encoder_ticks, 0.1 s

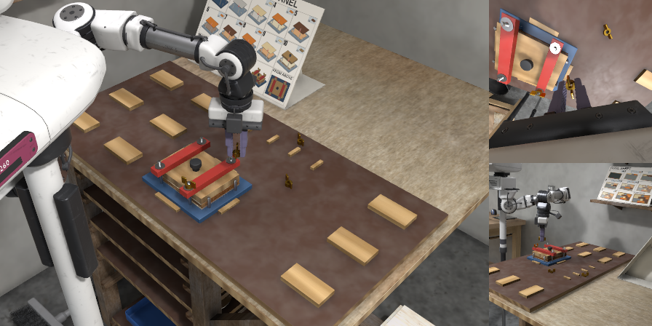R joints -23 104 84 118 -106 -89 -111, 571 -258 1038, 0 0 -100, 26 -97 0, 17. Torso joints 687. Base. Camera -378 -644 1837, 72 28 -63, 36 -93 0
1785,3233,3000,3392,845,1039,786,17,687,0,0,2048

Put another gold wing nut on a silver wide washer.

1705,3227,2997,3387,849,1032,837,0,687,0,0,2048
